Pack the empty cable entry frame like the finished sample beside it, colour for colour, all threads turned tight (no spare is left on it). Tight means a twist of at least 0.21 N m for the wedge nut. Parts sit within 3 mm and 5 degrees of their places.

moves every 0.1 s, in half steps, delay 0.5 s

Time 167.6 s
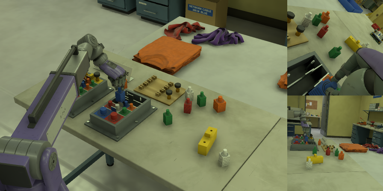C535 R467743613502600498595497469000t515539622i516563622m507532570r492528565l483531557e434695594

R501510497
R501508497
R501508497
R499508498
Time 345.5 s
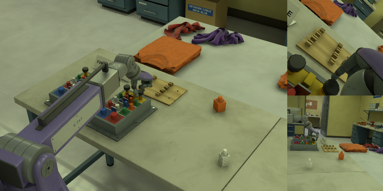C535 R490752619499600499561502579015t511523622i520571623m506536581r492530575l482532565e465702572

Rt509506499i494492498
Rt509505499
Rt510505499i494493499
Rt511505498i494494498
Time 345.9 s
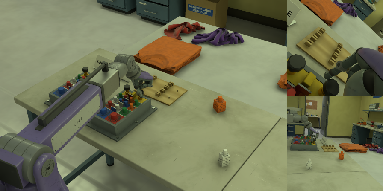C535 R490752619499600499561502579001t498533622i532562623m506536581r492530575l482532565e465702572

Rt512506498i493494498
Rt513507498i493493498
Rt512508497i493493498
R498498496t512510497i494491498
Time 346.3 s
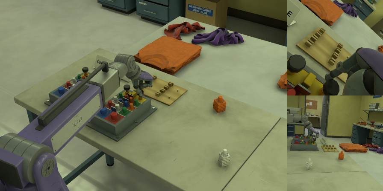C535 R490752619499600499561502579000t501533622i529561623m506536581r492530575l482532565e465702572

Ri496490498
Rt504499500i496501500
Rt502496499i498504500
Rt501496499i500505500
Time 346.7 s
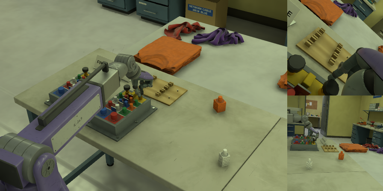C535 R490752619499600499561502579007t508528623i522565623m506536581r492530575l482532565e465702572

Rt496497500i505503500
Rt489501500i512500500
Rt484506500i515495500
Rt485508500i513492500
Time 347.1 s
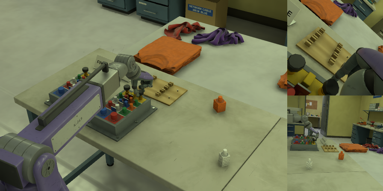C535 R490752619499600499561502579011t514526623i515568623m506536581r492530575l482532565e465702572

Rt493509500i506491499
Rt502510499i498490498
Rt509512499i494489498
Rt510507499i494492498
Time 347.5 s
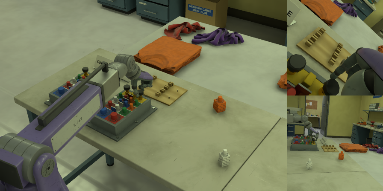C535 R490752619499600499561502579014t507524622i523571623m506536581r492530575l482532565e465702572

hold
Rt509505499i494493498
Rt510505498i494493498
Rt511505498i493493498
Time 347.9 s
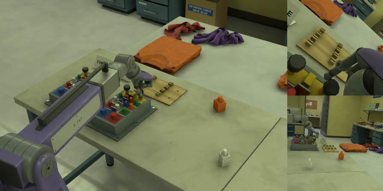C535 R490752619499600499561502579000t499534622i531561622m506536581r492530575l482532565e465702572

Rt512506498i493493498
Rt512507498i492492498
Rt511509497i493491498
Rt510510497i495490498
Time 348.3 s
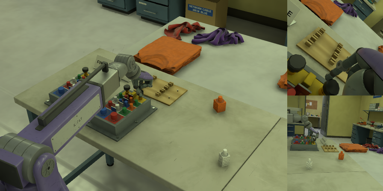C535 R490752619499600499561502579001t502533622i528562623m506536581r492530575l482532565e465702572

Rt505499500i496500500
Rt503497500i498503500
Rt502496499i500505500
Rt499497499i503504500
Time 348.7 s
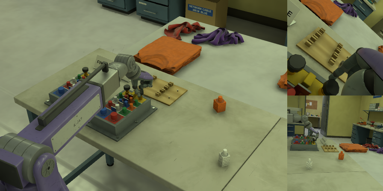C535 R490752619499600499561502579008t509528623i520566623m506536581r492530575l482532565e465702572

Rt491499500i509501500
Rt485504500i514496500
Rt484508500i515493499
Rt490509500i509492499
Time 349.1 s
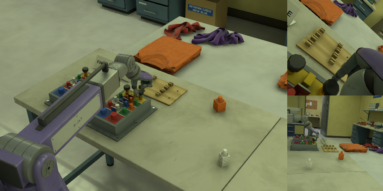C535 R490752619499600499561502579012t514525623i515569623m506536581r492530575l482532565e465702572

Rt499510500i501491499
Rt506511499i495489498
Rt509511499i494489498
Rt509506499i495492498
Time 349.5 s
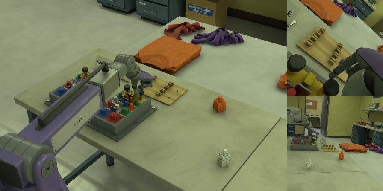C535 R490752619499600499561502579012t504525622i527569623m506536581r492530575l482532565e465702572

Rt509505499i494493498
Rt510505499i494494499
Rt511505498i493494498
Rt512506498i493493498
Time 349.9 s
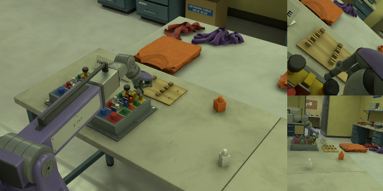C535 R490752619499600499561502579000t500534622i531560622m506536581r492530575l482532565e465702572

Rt512507497i492492498
Rt512508497i493492498
Rt511509497i494491498
hold
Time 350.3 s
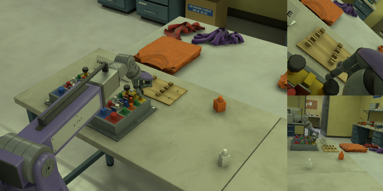C535 R490752619499600499561502579002t502532622i528563623m506536581r492530575l482532565e465702572

Rt504498500i497502500
Rt502496499i499505500
Rt500496499i500505500
Rt494498500i506502500
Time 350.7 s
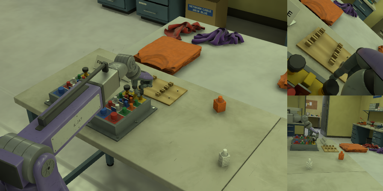C535 R490752619499600499561502579008t511528623i519567623m506536581r492530575l482532565e465702572

Rt487502500i512498500
Rt484506500i516494500
Rt488509500i512492500
Rt495509500i504491499
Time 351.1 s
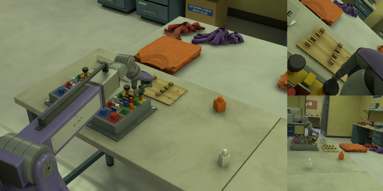C535 R490752619499600499561502579013t515525622i515570623m506536581r492530575l482532565e465702572

Rt504511499i497490498
Rt508511499i494489498
Rt509507499
Ri495493498
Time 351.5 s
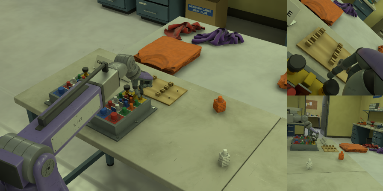C535 R490752619499600499561502579010t501527622i530568623m506536581r492530575l482532565e465702572

Rt509505499i494493499
Rt511505498i493494498
Rt512505498i493494498
Rt513506498i493494498
Rt513508498i493493498
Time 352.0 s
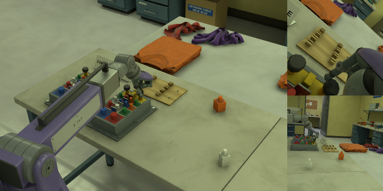C535 R490752619499600499561502579000t500534622i530560622m506536581r492530575l482532565e465702572

Rt512509497i493492498
Rt510510497i495490498
Rt505499500i496501500
Rt502496500i498504500
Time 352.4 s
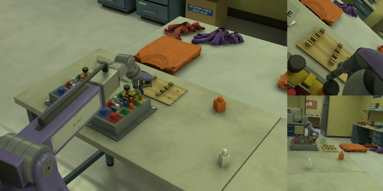C535 R490752619499600499561502579004t503530622i526563623m506536581r492530575l482532565e465702572

Rt501496499i499505500
Rt497497499i503503500
Rt490500500i510500500
Rt485505500i515495500
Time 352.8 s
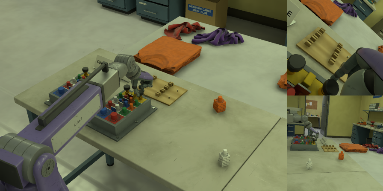C535 R490752619499600499561502579009t513527623i517567623m506536581r492530575l482532565e465702572

Rt485508500i515493499
Rt492509500i508492499
Rt501510500i500491499
Rt507511499i494489498
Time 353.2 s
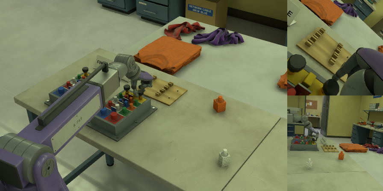C535 R490752619499600499561502579015t514523622i516571623m506536581r492530575l482532565e465702572

Rt508510499i493489498
Rt509506499i495492498
Ri495493498
Rt510505498i494494498
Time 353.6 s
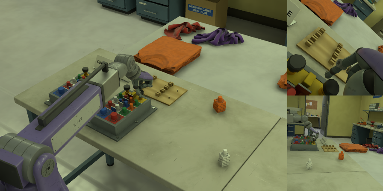C535 R490752619499600499561502579005t498530622i533565623m506536581r492530575l482532565e465702572

Rt511505498i493494498
Rt512506498i492494498
Rt513507498i493493498
Rt512509497i493491498
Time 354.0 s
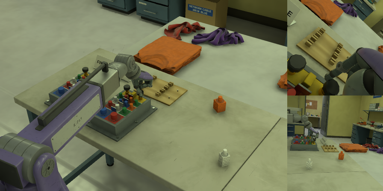C535 R490752619499600499561502579000t500534622i530561622m506536581r492530575l482532565e465702572

Rt511510497i495490498
hold
Rt503498499i498502500
Rt502495499i499505500
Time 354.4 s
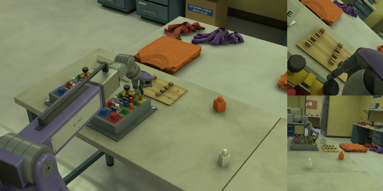C535 R490752619499600499561502579005t505530622i524565623m506536581r492530575l482532565e465702572

Rt499496499i501505500
Rt493498500i507502500
Rt486503500i513498500
Rt484507500i516493500
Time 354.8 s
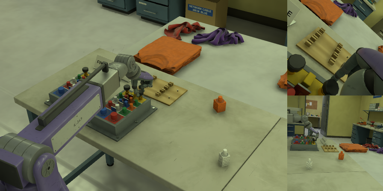C535 R490752619499600499561502579009t514527623i516567623m506536581r492530575l482532565e465702572

Rt489509500i511492499
Rt497510500i503491499
Rt505511499i496490498
Rt508511499i493489498
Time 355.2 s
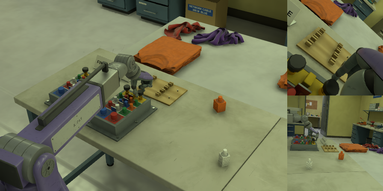C535 R490752619499600499561502579015t513523622i517571623m506536581r492530575l482532565e465702572

Rt509506499i494492498
hold
Rt510505499i495493499
Rt511505498i494494498
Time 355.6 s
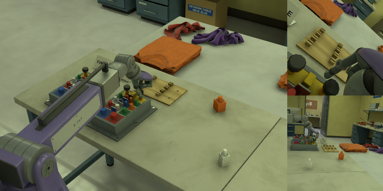C535 R490752619499600499561502579003t498531622i533563622m506536581r492530575l482532565e465702572

Rt512506498i492494498
Rt513507498i492494498
Rt512508497i492492497
Rt511509497i494491498
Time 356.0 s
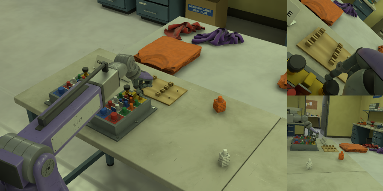C535 R490752619499600499561502579000t500533622i529561622m506536581r492530575l482532565e465702572

Rt509510497i496490498
Rt504499500i497501500
Rt502496500i499504500
R499500498t501495499i500505500
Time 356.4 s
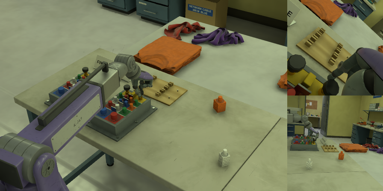C535 R490752619499600499561502579006t506529622i523565623m506536581r492530575l482532565e465702572

Rt496497500i505503500
Rt488501500i511499500
Rt484506500i516494500
Rt486508499i514492499
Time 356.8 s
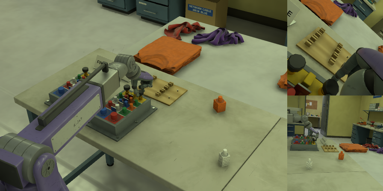C535 R490752619499600499561502579010t514527623i515567623m506536581r492530575l482532565e465702572

Rt494509500i506492499
Rt502510499i498490498
Rt508512499i494489498
Rt509507499i494491498
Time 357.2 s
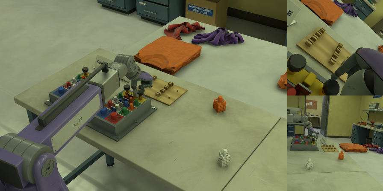C535 R490753619499600499561502579015t510523622i520571623m506536581r492530575l482532565e465702572

Rt509506500
Rt509505499i494493498
Rt510505498i493493498
Rt511505498i492494498
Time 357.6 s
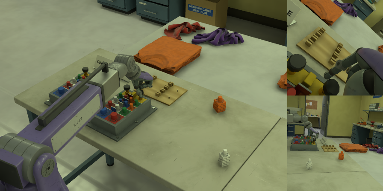C535 R490753619499600499561502579001t498533622i532562622m506536581r492530575l482532565e465702572

Rt512506498i492493498
Rt512508498i493492498
Rt511509497i494491498
Rt510510497i495490498
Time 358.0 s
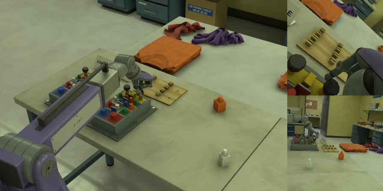C535 R490752619499600499561502579000t501533622i529561622m506536581r492530575l482532565e465702572

Rt505499500i496500500
Rt503497500i498503500
Rt502495499i500505500
Rt499497499i503504500
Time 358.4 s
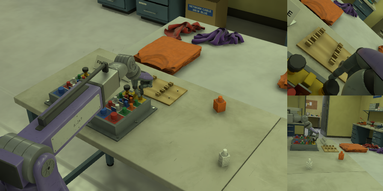C535 R490752619499600499561502579007t508528623i521566623m506536581r492530575l482532565e465702572

Rt491499500i509501500
Rt485504500i514496500
Rt484508500i515492500
Rt490509499i509492499
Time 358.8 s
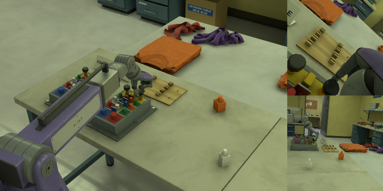C535 R490753619499600499561502579011t514526623i515568623m506536581r492530575l482532565e465702572

Rt499510500i501491499
Rt506511499i495489498
Rt509511499i494489498
Rt509506499i495492498
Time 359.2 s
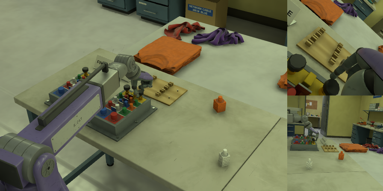C535 R490753619499600499561502579014t507524622i524571623m506536581r492530575l482532565e465702572

Ri494493498
Rt510505499
Rt511505498i493494498
Rt512506498i493493498
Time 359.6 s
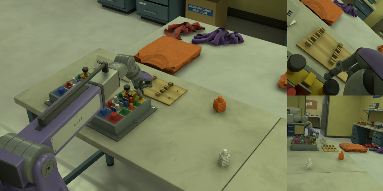C535 R490753619499600499561502579000t499534622i531561622m506536581r492530575l482532565e465702572

Rt513506498i492492498
Rt512508497i493491498
Rt511509497i494490498
Rt509510497i496490498
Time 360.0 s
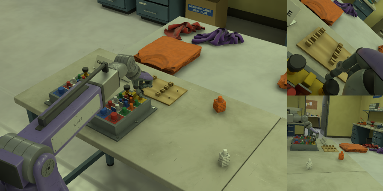C535 R490753619499600499561502579001t501533622i528562623m506536581r492530575l482532565e465702572

Rt504498500i497502500
Rt502496499i499505500
Rt500496499i501505500
Rt494498500i506503500
